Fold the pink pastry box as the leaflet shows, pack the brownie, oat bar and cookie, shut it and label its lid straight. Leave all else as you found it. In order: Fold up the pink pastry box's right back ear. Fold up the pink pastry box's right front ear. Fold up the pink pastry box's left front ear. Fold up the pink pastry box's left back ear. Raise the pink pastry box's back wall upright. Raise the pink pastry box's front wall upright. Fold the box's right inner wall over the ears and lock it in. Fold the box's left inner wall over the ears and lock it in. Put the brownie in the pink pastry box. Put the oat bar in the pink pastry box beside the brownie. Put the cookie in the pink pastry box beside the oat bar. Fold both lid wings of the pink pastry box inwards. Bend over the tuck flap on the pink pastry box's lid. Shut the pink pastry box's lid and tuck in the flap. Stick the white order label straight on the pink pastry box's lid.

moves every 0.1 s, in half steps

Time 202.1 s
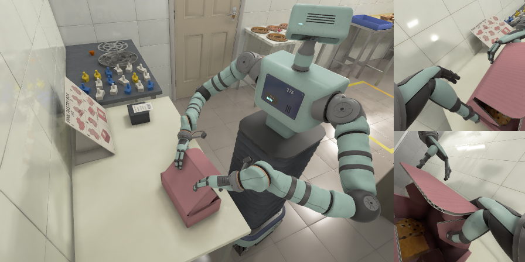C541 R492679402501579439467442425041t513515604i517571605m503566605e515661518 L516662364476595522597522510080t513507604i518414605m503415605e620633334

Rt500497500i500496500 L497484518496478472500
L497486520496478472500
Rt501499500i500496500 L495486522496478470500
Rt501499500 L495486522496478470500
Ri500497500 L495488522496478470500
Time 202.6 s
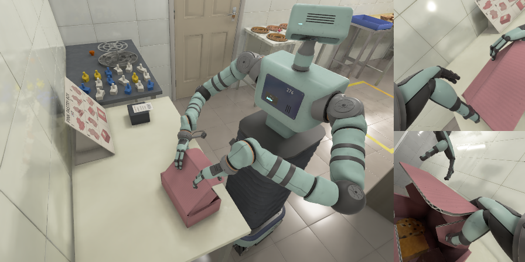C541 R491679402501579439467443425046t512510604i518571605m503567605e515661518 L516659370499599516595496530080t513507604i518414605m503415605e605624336

L495490520496480470500
L495492518496480472500
L493494522496480472500
L486496535497482478500
L479504548497488484500
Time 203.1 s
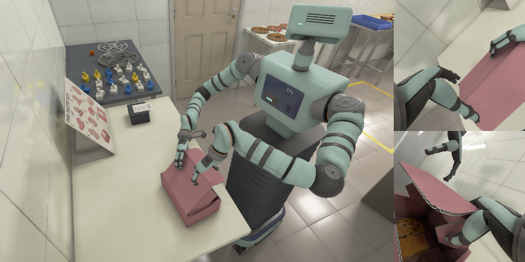C541 R491679402501579439467443425047t512510604i518571605m503567605e515661518 L514658376521597515584474548080t513507604i518414605m503415605e589614342

L474520554
L473534550500498498500
L484544531
Rm500500501 L497542510
L502524502
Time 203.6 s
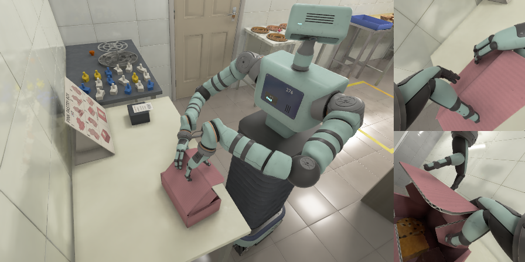C541 R491679402501579439467443425047t512509604i518571605m503567605e515661518 L508668386525596515581471550080t513507604i518414605m503415605e580618351

hold
L504498500
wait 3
L502498498
hold
hold
R500498502 L504496500500500502500i500501500
